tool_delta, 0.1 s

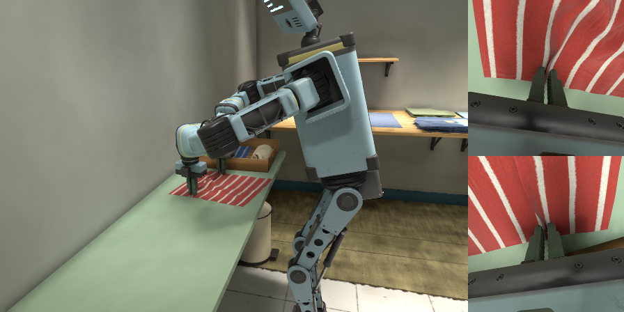R -70 534 1361, 0 100 -1, -90 0 44, 7. L -174 534 1160, 0 100 0, 90 0 -44, 7. Base. Camera 548, -1 32 95, 100 3 0

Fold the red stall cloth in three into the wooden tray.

R500500501500500500495 L500500501500500500495 B500500500
